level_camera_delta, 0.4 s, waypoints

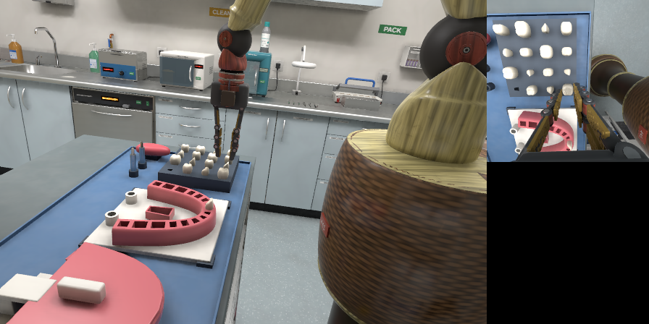R -20 289 777, 0 100 -1, 100 0 -9, 26. Base. Camera 404, 4 38 92, 100 -10 0

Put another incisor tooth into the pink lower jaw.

R504524539501502501500 B500500500
